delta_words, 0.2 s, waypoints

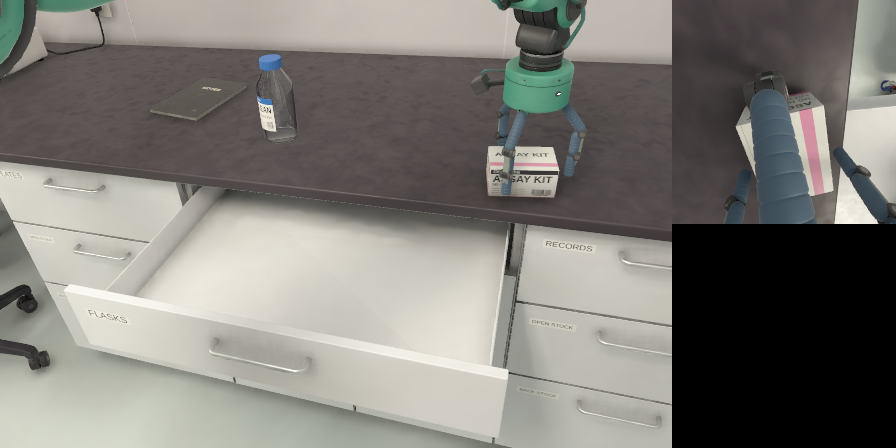R 289 537 844, 0 100 0, 35 0 -94, 128. Camera 1358, -5 59 81, 100 8 0

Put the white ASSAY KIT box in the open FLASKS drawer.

R tipaway 0 close 38
